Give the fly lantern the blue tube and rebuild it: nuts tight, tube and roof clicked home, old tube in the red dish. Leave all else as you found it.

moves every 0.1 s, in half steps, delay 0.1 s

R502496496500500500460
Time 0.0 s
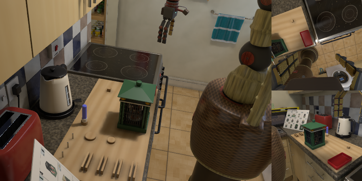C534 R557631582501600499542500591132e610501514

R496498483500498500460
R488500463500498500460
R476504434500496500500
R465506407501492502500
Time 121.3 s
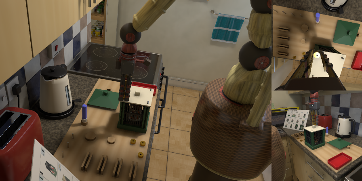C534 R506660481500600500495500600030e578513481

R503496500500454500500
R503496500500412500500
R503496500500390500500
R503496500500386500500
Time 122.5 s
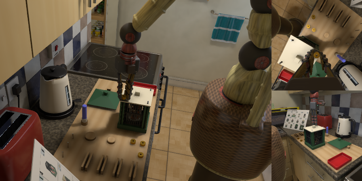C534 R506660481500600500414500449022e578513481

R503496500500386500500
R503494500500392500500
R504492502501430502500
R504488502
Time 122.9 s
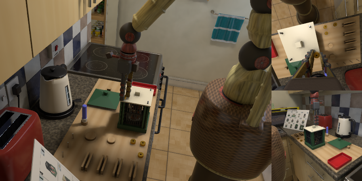C534 R506660481500600500474500403022e578513481

hold
hold
hold
R501484502500514500500
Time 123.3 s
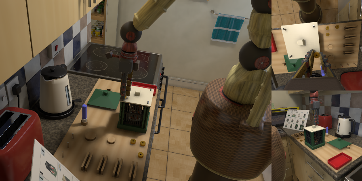C534 R506659481500600500478500402022e579512481

R502468499500534500500
R504454489500558500500
R505454472499580498500
R505468447497594500500
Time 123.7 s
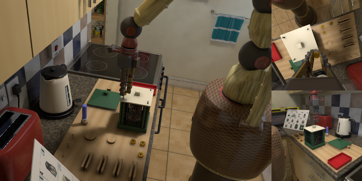C534 R506653479500600500450500413022e582510481

R504488427499598498500
R503508425499600498500
R502520433498602501500
R507538452498602501500
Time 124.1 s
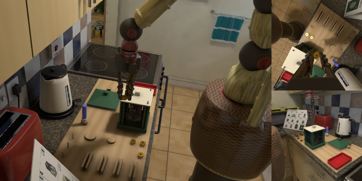C534 R507652465500600501406501467022e582509475

R511552470497602500500
R511568485497602500500
R509578495498602501500
R512584498498602501500
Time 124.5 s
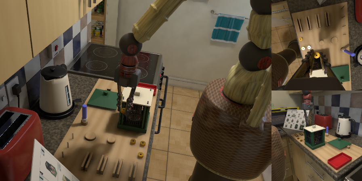C534 R508664459501600500408500538022e577514471

R510584500498602501500
R510584500498602501500
R512584498498602501500
R512578498498596501500
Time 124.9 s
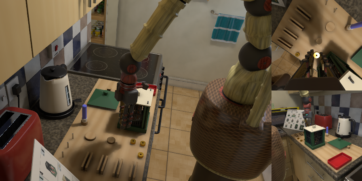C534 R509683458500600500457500590022e567524469

R508568501500584500500
R508554501500562500500
R506542501498540501500
R503530500500520503500
